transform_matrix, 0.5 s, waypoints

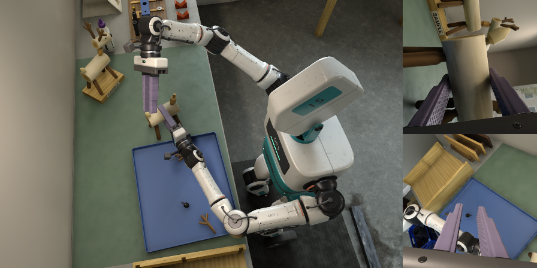R 556 -163 395, 22 70 -67, 52 -67 -53, 25. L 523 -308 120, 32 -95 -1, 1 -1 100, 62. Base. Camera 510 427 1324, -9 -44 -89, -97 23 -1
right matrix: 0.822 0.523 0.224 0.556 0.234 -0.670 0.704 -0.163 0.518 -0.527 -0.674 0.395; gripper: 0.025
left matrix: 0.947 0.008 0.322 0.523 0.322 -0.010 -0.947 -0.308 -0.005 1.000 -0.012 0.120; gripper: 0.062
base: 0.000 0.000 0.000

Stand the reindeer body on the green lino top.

right matrix: 0.823 0.523 0.224 0.557 0.234 -0.670 0.704 -0.163 0.518 -0.527 -0.673 0.395
left matrix: 0.947 0.008 0.321 0.522 0.321 -0.011 -0.947 -0.308 -0.004 1.000 -0.013 0.119; gripper: 0.078
